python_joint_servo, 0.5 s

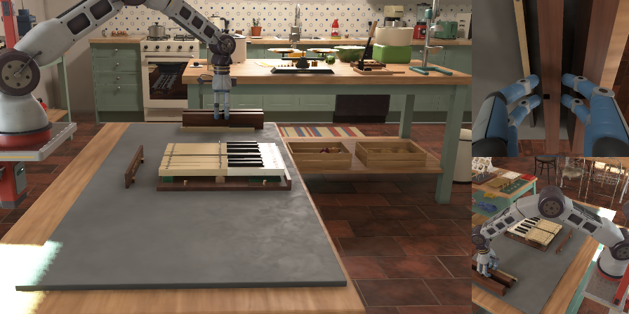R joints -29 51 74 0 55 -61, 878 337 889, -1 0 -100, -1 100 0, 33, tips 18 -24 146, 18 25 146, -18 24 146, -18 -24 146. Torso joints 409. Base. Camera 866 -1403 1286, 4 95 -31, 100 -4 1
arm.servo_j([-0.513, 0.895, 1.288, 0.004, 0.967, -1.073])
arm.gripper.move(0.033)
arm.move_thumb(0.018, -0.024, 0.146)
arm.move_index(0.018, 0.025, 0.146)
arm.move_middle(-0.018, 0.024, 0.146)
arm.move_ring(-0.018, -0.024, 0.146)
torso.move(0.409)
base.move(0.000, 0.000, 0.000)

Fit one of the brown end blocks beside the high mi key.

arm.servo_j([-0.514, 0.899, 1.284, 0.001, 0.970, -1.070])
arm.gripper.move(0.022)
arm.move_thumb(0.018, -0.017, 0.146)
arm.move_index(0.018, 0.023, 0.147)
arm.move_middle(-0.018, 0.023, 0.146)
arm.move_ring(-0.018, -0.021, 0.147)
